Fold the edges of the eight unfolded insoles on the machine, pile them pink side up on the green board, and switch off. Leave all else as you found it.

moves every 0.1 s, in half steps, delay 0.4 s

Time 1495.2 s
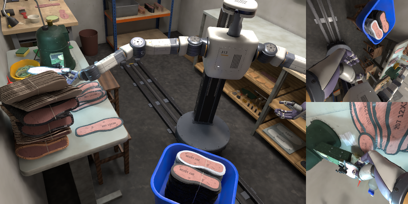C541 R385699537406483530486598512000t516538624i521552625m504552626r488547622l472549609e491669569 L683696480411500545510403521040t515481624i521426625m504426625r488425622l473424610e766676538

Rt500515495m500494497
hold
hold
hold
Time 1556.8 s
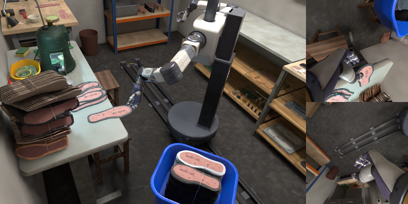C541 R573705802427531561524595480021t515529624i521564625m503565625r488565622l472567609e677664750 L484738519449505414486401502039t515480624i521426625m504425625r488425622l472424609e538669505

L489500483t500496500i500505500m500504500r500506500l500505500
L480500466
L476502460i500505500m500504500r500506500l500505500
L478502465501500498500t500497500i500505500m500504500r500506500l500505500
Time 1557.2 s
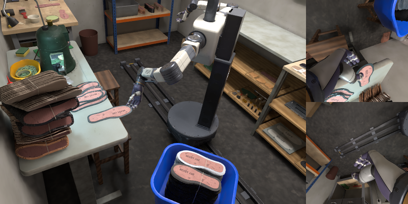C541 R573705802427531561524595480021t515529624i521564625m503565625r488565622l472567609e677664750 L484738519449505414486401502039t515480624i521426625m504425625r488425622l472424609e538669505

L481502470i500505500m500504500r500506500l500505500
L486502474t500497500i500505500m500504500r500506500l500505500
L491502482t500497500i500505500m500504500r500506500l500505500
Li500505500m500504500r500506500l500506500
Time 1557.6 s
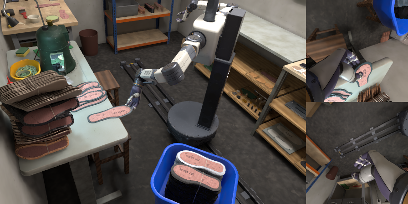C541 R573705802427531561524595480021t515529624i521564625m503565625r488565622l472567609e677664750 L481738514449505414486401502031t515477624i521431625m504429625r488431622l472429609e541668504

Lt500497500i500505500m500504500r500506500l501506500
Lt500497500i500505500m500504500r500506500l501506500
Lt500496500i500505500m500504500r500506500l500506500
Lt500496501i500506500m500504501r500505499l500505500
